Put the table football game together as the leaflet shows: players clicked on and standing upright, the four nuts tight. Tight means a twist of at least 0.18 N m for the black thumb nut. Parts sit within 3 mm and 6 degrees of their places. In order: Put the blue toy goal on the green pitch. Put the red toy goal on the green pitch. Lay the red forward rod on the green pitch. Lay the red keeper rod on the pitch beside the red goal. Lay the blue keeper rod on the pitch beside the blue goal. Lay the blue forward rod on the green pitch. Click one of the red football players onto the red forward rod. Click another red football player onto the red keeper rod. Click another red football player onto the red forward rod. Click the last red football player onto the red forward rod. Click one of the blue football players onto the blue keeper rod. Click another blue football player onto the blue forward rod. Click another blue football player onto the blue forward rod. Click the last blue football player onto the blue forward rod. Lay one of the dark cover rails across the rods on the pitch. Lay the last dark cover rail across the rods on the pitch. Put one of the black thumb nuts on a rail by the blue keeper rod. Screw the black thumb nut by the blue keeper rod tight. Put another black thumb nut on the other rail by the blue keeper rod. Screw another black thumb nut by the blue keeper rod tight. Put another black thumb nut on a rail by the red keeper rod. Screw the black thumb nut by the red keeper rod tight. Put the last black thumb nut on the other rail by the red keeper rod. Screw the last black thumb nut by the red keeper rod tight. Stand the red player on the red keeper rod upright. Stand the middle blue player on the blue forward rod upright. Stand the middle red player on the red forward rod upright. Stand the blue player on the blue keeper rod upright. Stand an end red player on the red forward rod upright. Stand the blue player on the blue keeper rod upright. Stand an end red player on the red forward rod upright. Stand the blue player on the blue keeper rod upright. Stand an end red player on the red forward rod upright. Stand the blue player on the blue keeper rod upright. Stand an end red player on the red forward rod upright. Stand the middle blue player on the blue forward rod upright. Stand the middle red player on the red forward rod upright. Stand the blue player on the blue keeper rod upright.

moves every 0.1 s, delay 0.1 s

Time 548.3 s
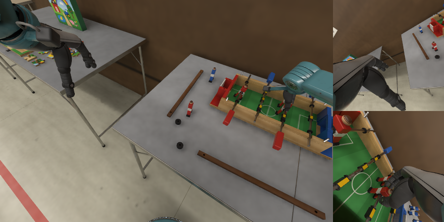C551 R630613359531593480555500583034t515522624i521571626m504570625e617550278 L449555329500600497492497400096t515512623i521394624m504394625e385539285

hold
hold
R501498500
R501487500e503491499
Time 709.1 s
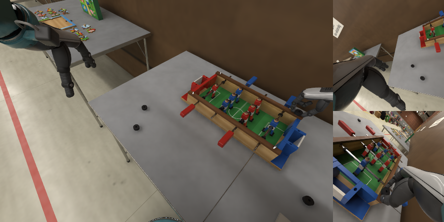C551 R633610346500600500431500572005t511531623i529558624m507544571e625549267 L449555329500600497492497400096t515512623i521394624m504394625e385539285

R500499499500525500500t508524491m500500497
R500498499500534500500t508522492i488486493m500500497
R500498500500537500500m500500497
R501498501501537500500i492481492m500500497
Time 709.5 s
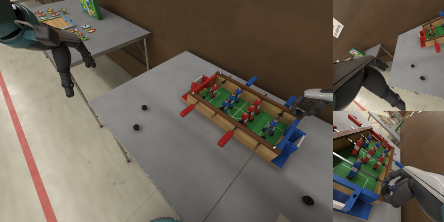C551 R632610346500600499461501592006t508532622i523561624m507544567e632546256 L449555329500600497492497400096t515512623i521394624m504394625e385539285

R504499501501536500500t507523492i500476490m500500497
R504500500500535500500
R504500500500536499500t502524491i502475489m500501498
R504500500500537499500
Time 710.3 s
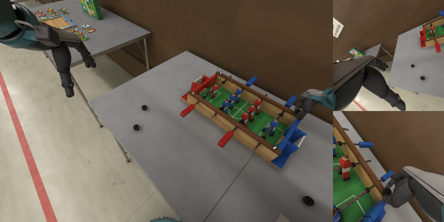C551 R631610347498600501565500576008t508530623i515563624m507545563e632544257 L449555329500600497492497400096t515512623i521394624m504394625e385538284

R506499496498539498500
R505499495498539499500
R504499495499538499500t503524492
R504499495499538499500
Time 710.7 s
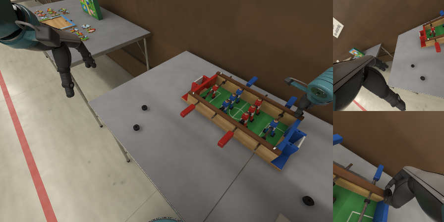C551 R632610347499600501593501537008t503530622i516561624m507545563e625547267 L449555329500600497492497400096t515512623i521394624m504394625e385539284

R503499496498538499500e477503530
R502499496498538499500e474502531
R501498496498538499500e472503530
R500498496499538500500t519524493i503483492e469504531
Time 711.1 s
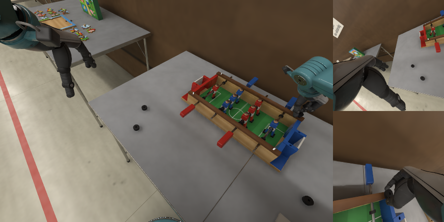C551 R633611347500600501599500484005t497531621i517556623m507545563e615549280 L449555329500600497492497400096t515512623i521394624m504394625e385539285

R499498497499538500500
R498497498499530500500
R498498498499515500500
hold
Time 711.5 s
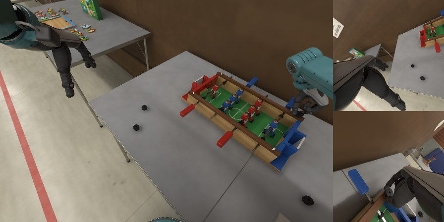C551 R633611346500600501581500442002t500534621i520556623m507545563e603550289 L449555329500600497492497400096t515512623i521394624m504394625e385539285

R498498498499501500500
hold
hold
R498498499499499501500t515520494
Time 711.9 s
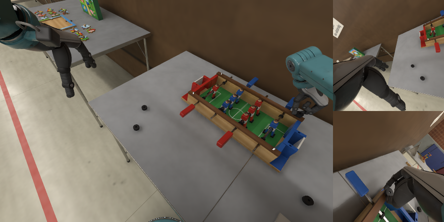C551 R633611346501600501581500441002t500534621i520557623m507545563e602550289 L449555329500600497492497400096t515512623i521394624m504394625e385539285

R498498499499498501500t513513497i499489495m500500502
R497498499499497501500t513500502i497502500m500499507
R498498499499494500500t513491503i496512502m499500508
R498498498499480500500t512490503i497512502
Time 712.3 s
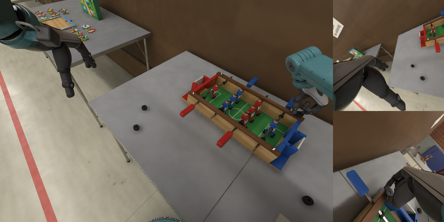C551 R633610347501600501583500444005t508532622i518561624m507544567e604550288 L449555329500600497492497400096t515512623i521394624m504394625e385539285

R498499497499465501500t505491501i497512501m500500505
R500500497499457501500i497508500m500500502e540494465
R501501499499453500500i499501500m500500502
R500500500500451500500i500498500
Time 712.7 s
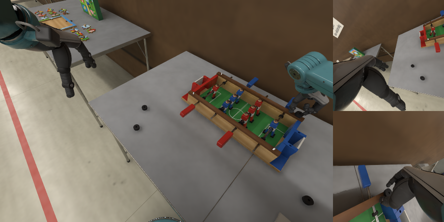C551 R633610346501600500600499501021t516523624i515574625m506544573e620548275 L449555329500600497492497400096t515512623i521394624m504394625e385539285

R500500499500450501500
R500500499500450501500t499500501i500498500m500500501
R501500499500450501500
R501500499500450500500e516490470
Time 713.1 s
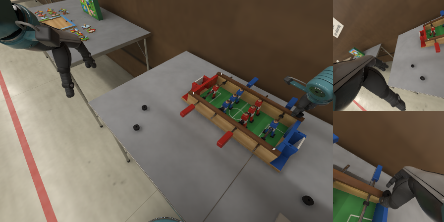C551 R632610346500600500574500567021t515522625i515572625m506544574e630545259 L449555329500600497492497400096t515512623i521394624m504394625e385539285

R501499500500451500500t500501500
R501499500500455501500
R502499500500461501500t500501499
R504499501501465500500
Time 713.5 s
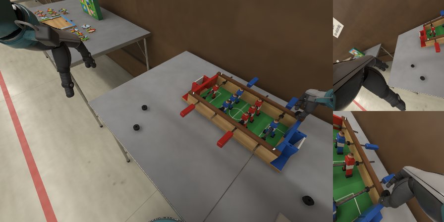C551 R632610346500600499518501598021t516521625i515571625m506544574e634543252 L449555329500600497492497400096t515512623i521394624m504394625e385539285

R503500502501466500500t498502499
R502500502500466500500t498503499
R501499502500465500500
R501499502500461501500e486517525
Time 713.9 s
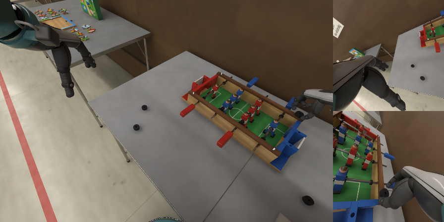C551 R633610346501600499475501597022t515521624i515571625m506544574e632545256 L449555329500600497492497400096t515512623i521394624m504394625e385539285

R500500502500457501500t499503500
R499501500500468501500t499503500
R498500500500485501500t500501500
hold
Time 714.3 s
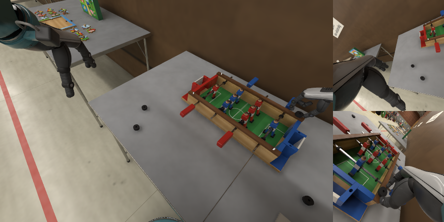C551 R633610346500600500432500573019t514524624i515571625m506544574e625550266 L449555329500600497492497400096t515512623i521394624m504394625e385539285

hold
Rt501500501
hold
hold
R500488500t501496500i500503500
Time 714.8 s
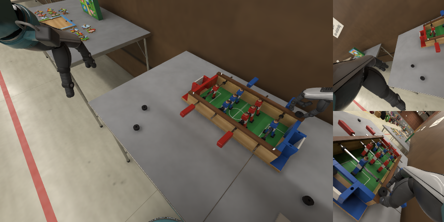C551 R633610346500600500431500572020t514523625i515571625m506544574e625550267 L449555329500600497492497400096t515512623i521394624m504394625e385539285

R500477500t502495500
R500481495
R499493491t500499500
R500499493500501501500
